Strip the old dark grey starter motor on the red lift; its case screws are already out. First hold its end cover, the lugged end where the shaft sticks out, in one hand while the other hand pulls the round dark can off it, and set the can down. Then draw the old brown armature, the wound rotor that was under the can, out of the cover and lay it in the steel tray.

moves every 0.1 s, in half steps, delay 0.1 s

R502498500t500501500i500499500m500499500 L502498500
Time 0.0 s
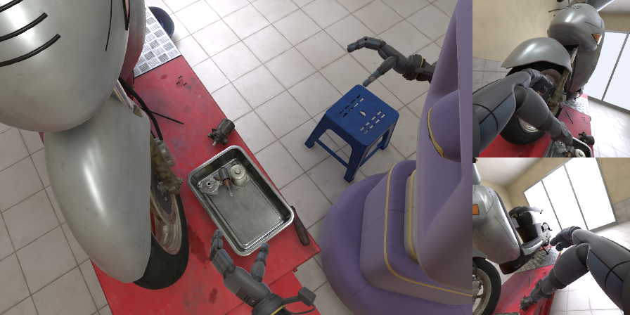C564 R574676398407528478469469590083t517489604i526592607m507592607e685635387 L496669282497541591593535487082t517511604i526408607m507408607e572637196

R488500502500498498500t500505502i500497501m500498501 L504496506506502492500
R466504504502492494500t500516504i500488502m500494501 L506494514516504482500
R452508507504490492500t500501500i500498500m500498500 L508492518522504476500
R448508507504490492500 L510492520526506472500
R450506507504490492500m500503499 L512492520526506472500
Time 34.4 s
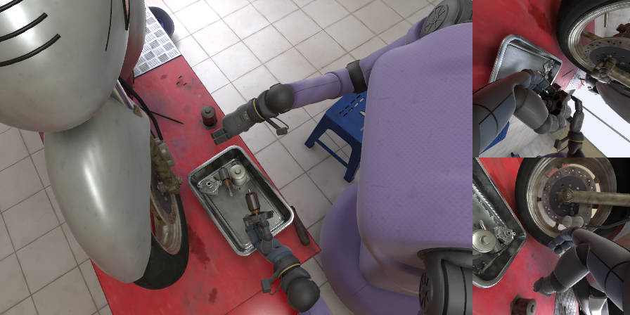C564 R488705364463589527417481447064t517501605i526580607m507580607e580697402 L504705304475460588540413472045t517490605i526430607m507430607e566683200

R532436420475506491500e466498463 Lt502467492
R532436420475506491500e452482487
R534434420473504489500e444472500
R534436420473504489500e439468498
R534440420475506491500e441466494
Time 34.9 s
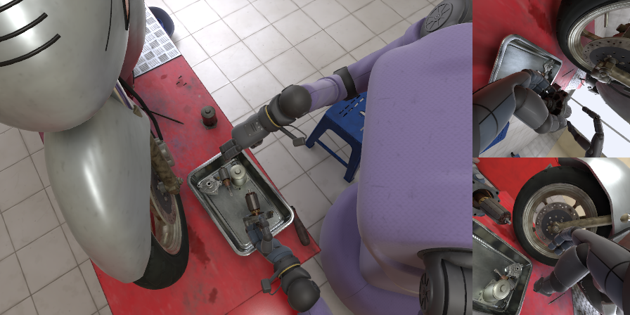C564 R498687339474596504412478457064t517501605i526580607m507580607e568693397 L504705304475460588540413472045t517490605i526430607m507430607e566683200

R534450418473506491500e445466490
R532468418473504489500e462478478
R528488419475504489500e485500455
R524502425477504492500e507516447
R515506454485502495500e511514467
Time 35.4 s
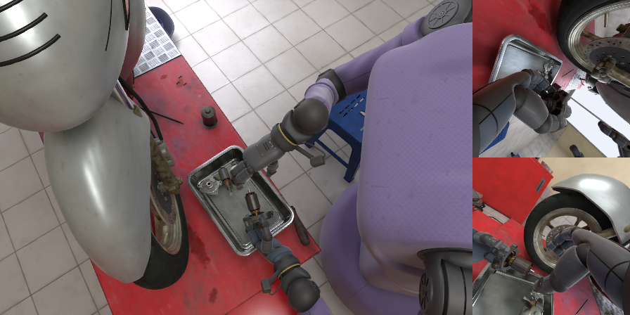C564 R505683317482597483409477466064t517501605i526580607m507580607e560690389 L504705304475460588540413472045t517490605i526430607m507430607e566683200

R507500485e505504489
hold
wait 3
R502498502
hold
R500498502
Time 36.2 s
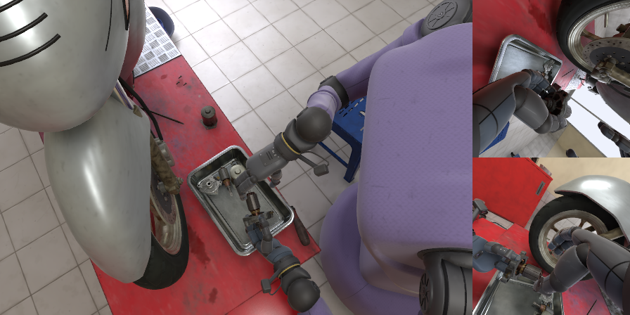C564 R506683317482597482409477466064t517501605i526580607m507580607e561691387 L504705304475460588540413472045t517490605i526430607m507430607e566683200

hold
hold
hold
R499526494502502502500t500507501i500495500m500495500
R495556486
R492566485502502502500t500506500
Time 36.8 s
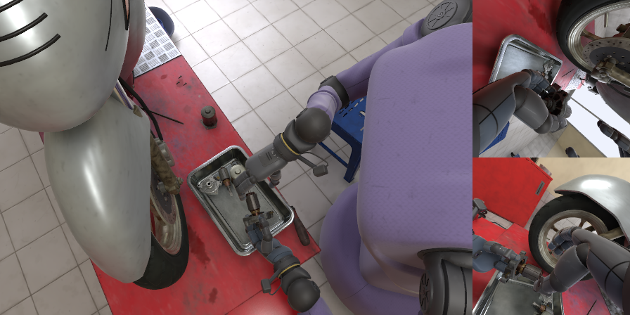C564 R505689315482597484409477466056t517505606i526577607m507577607e564692387 L504705304475460588540413472045t517490605i526430607m507430607e566683200

R491560487502502502500t500503500i500495500m500495500
R493546491t500503500i500495500m500495500
R497530494t500503500i500495500m500495500
R500512498t500503500i500495500m500495500
R500502500t500503500i500495500m500495500
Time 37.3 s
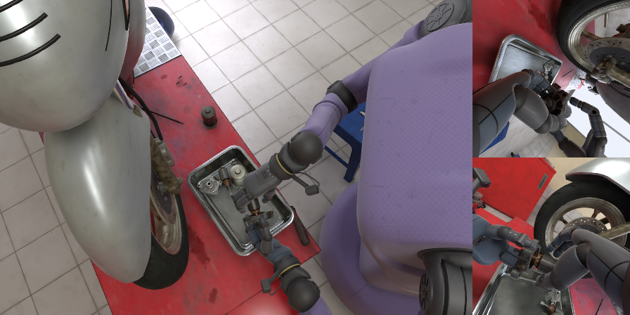C564 R503701313481597485409477467046t517509606i526571607m507571607e568695387 L504705304475460588540413472045t517490605i526430607m507430607e566683200

Rt500504500i500495500m500495500
Rt500504500i500495500m500495500
Rt500504500i500495500m500495500
Rt500504500i500494500m500494500
Rt500504500i500494500m500494500
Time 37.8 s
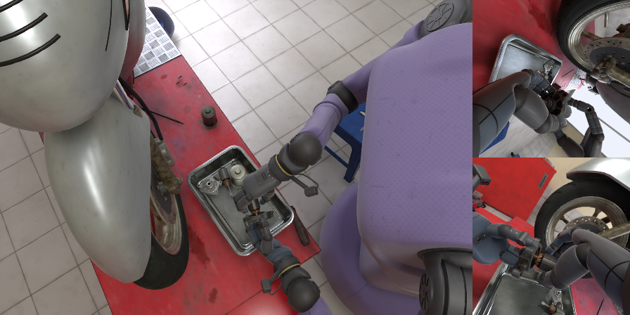C564 R503701313481597485409477467034t517514606i526563607m507563607e568695387 L504705304475460588540413472045t517490605i526430607m507430607e566683200

Rt500504500i500494500m500494500
Rt500505500i500494500m500494500
Rt500503499i500498499m500498499
Rt500511497i500493497m500497498
Rt501518495i500489495m500494497
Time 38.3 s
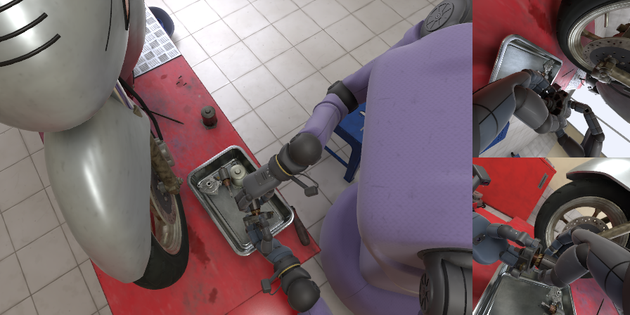C564 R503701313481597485409477467026t517517606i526558607m507558607e568695387 L504705304475460588540413472045t517491605i526430607m507430607e566683200

Rt501520495i500487495m500493498
Rt502520495i500486495m500492498
hold
hold
R502494500506498501500
R502492500512496503500
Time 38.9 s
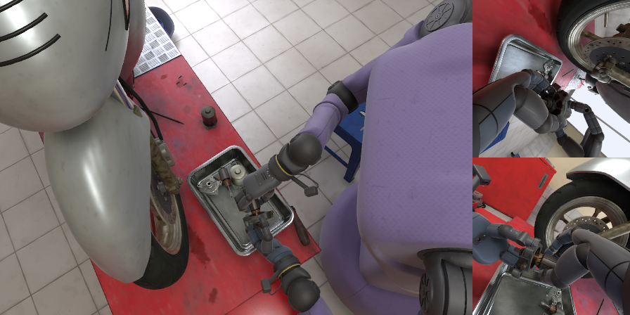C564 R503701313481597485409477467024t517518605i526558606m507558606e567695387 L504705304475460588540413472045t517490605i526430607m507430607e566683200

L502498498
R502494504 L503500494
R501494506 L505502489
R501494508 L507504485
R499492510 L506504481
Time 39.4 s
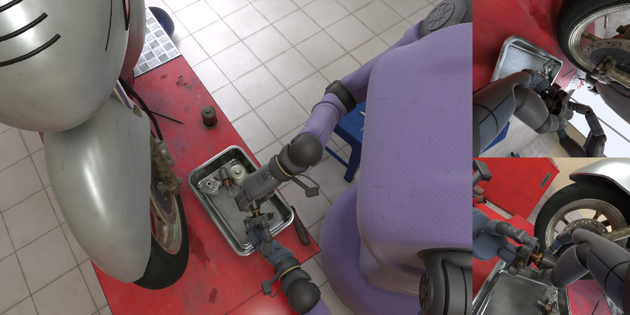C564 R502700314480597490409478464024t517518605i526558606m507558606e566694387 L505706302475460588540413472045t517491605i526430607m507430607e564680198

R499492512 L508506479
R499490512 L510508477
R499490510e493494513 L508506477
R497492510 L508504479
R499492510 L508504481
